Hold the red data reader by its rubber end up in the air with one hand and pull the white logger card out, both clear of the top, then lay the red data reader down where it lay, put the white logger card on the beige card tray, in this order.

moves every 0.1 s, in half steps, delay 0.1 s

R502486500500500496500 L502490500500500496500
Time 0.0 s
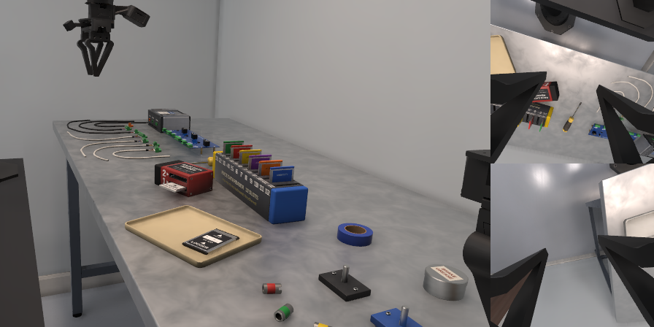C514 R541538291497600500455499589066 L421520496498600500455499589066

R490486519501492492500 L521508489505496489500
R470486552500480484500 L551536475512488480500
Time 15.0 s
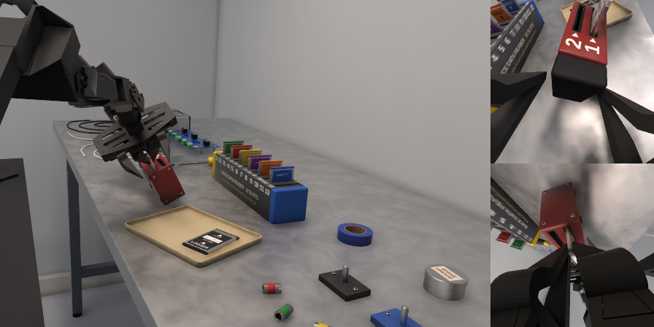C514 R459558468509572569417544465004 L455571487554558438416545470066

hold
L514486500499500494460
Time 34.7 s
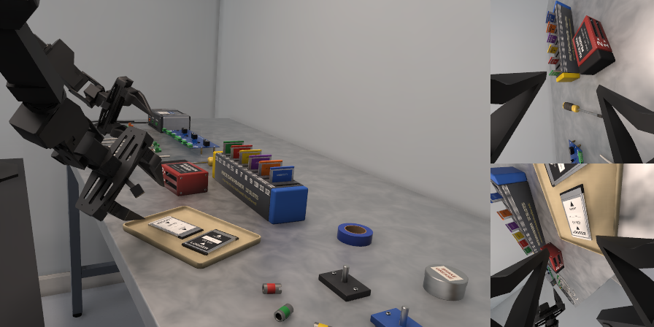C514 R469564429542567562456574449066 L446551512585544471461589521066

R524376497526506501500
R520414498
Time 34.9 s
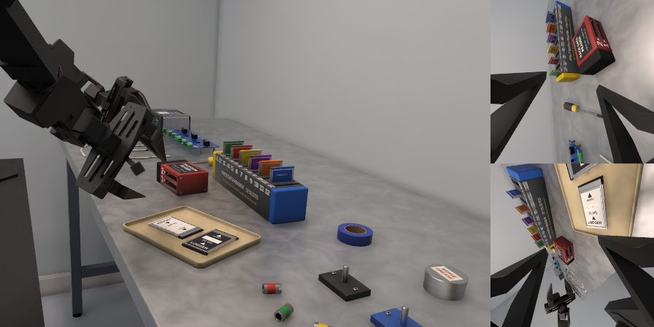C514 R470553430542562566456578455066 L446551512585544471461589521066

R512446499512502501500
hold
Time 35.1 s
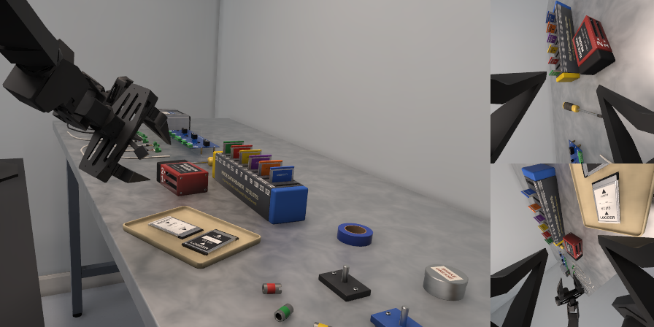C514 R472548429543559568455579459066 L446551512585544471461589521066

hold
hold
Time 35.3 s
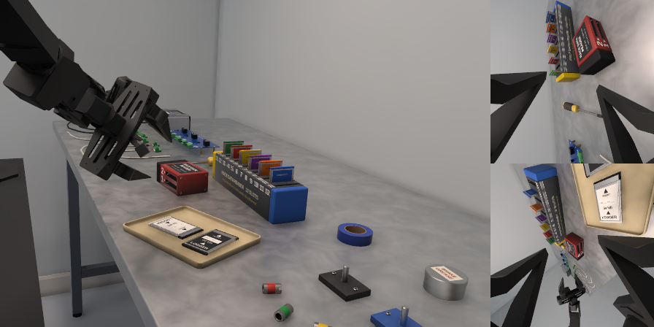C514 R472547429543559568455579459066 L446551512585544471461589521066

hold
hold
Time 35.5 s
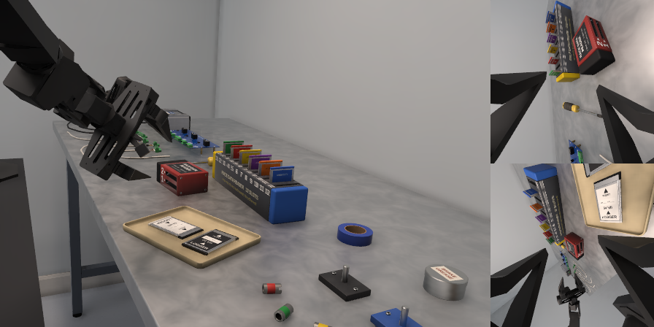C514 R472547429543559568455580459066 L446551512585544471461589521066

hold
hold
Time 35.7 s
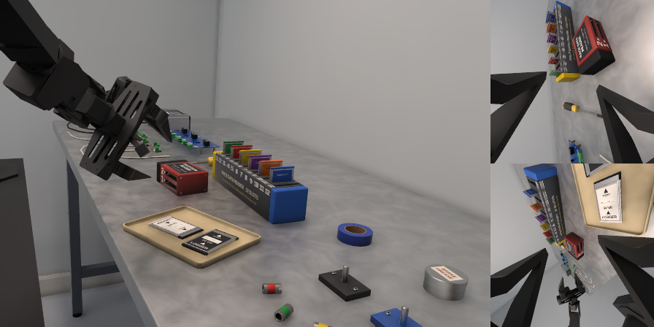C514 R472547429543559568455580459066 L446551512585544471461589521066

hold
hold
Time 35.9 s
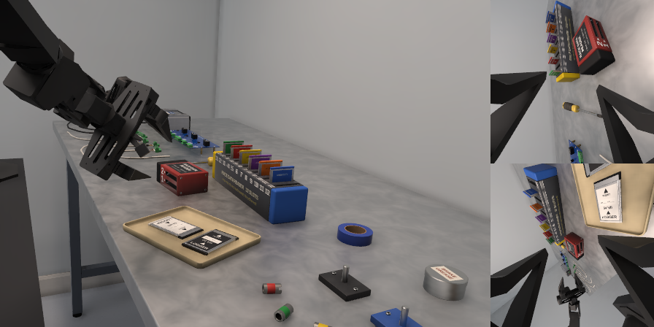C514 R472547429543559568455580459066 L446551512585544471461589521066

done
